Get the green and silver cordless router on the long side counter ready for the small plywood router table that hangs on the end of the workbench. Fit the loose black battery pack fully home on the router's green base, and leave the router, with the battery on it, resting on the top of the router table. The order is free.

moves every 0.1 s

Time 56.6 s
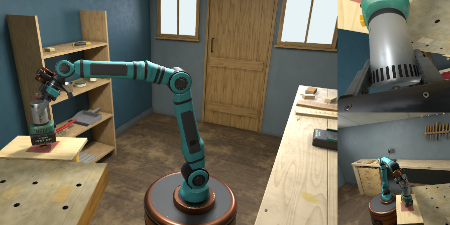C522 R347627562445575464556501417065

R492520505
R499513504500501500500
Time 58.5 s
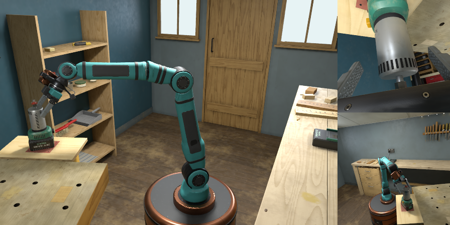C522 R351627567444575465554501416110

R540457525
R534463522
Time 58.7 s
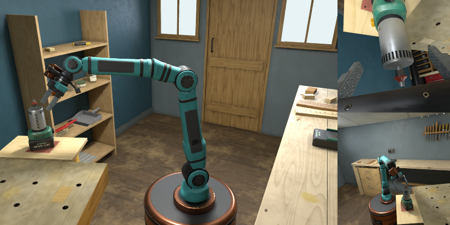C522 R357621570444575465554501416110

R528470518
R518481512
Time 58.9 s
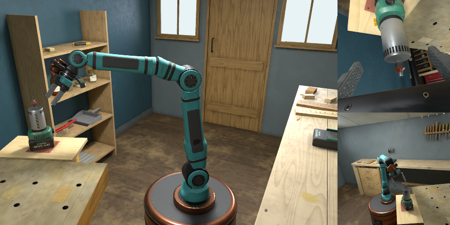C522 R362616573444575465554501416110

hold
hold
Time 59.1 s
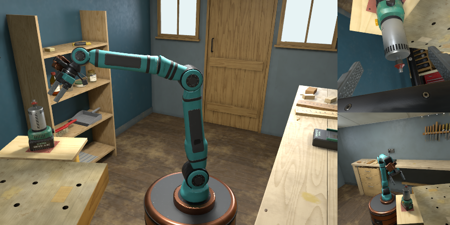C522 R364614575444575465554501416110

hold
hold
hold
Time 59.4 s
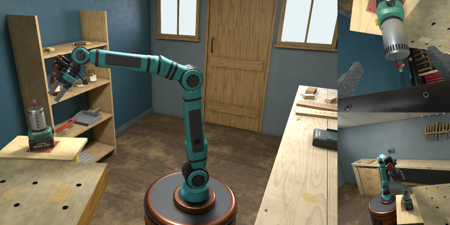C522 R364613575444575465554501416110

hold
R502498502
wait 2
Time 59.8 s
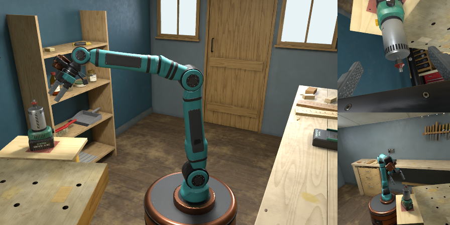C522 R364613575444575465554501416110

hold
hold
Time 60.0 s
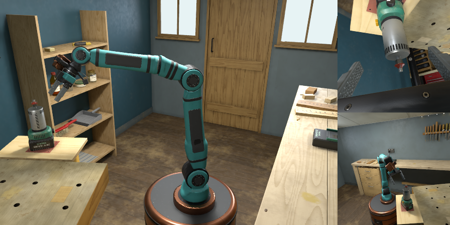C522 R364613575444575465554501416110

hold
hold
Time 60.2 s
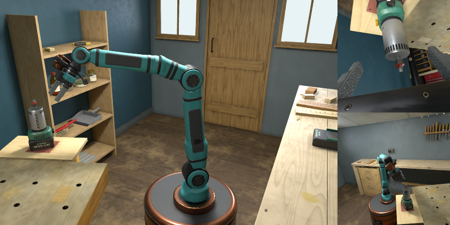C522 R364613575444575465554501416110

hold
hold
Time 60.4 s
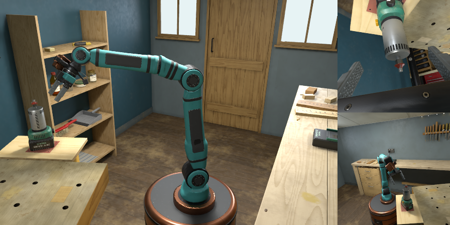C522 R364613575444575465554501416110

hold
hold
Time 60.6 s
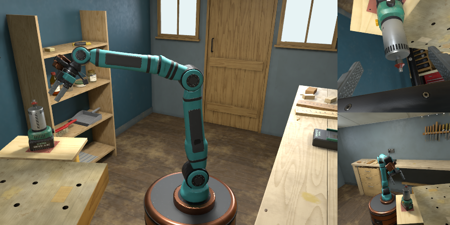C522 R364613575444575465554501416110

done
